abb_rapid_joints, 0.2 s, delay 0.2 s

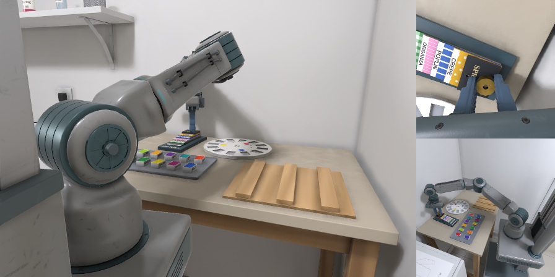R joints 30 67 71 65 -62 84 -74, 705 3 50, 0 -1 -100, 97 25 0, 23. Torso joints 404. Base. Camera -296 -246 255, 96 18 -23, 19 -98 1
MoveAbsJ [29.6,67.1,71.4,65.2,-61.8,84.3,-74.1], vmax, fine, tool0;
g_MoveTo 23.4;
Set_torso [404.1];
Set_base [0.0,0.0,0.0];

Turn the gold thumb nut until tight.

MoveAbsJ [28.4,64.4,66.5,65.1,-57.4,82.0,-38.7], vmax, fine, tool0;
g_MoveTo 12.5;
Set_torso [402.8];
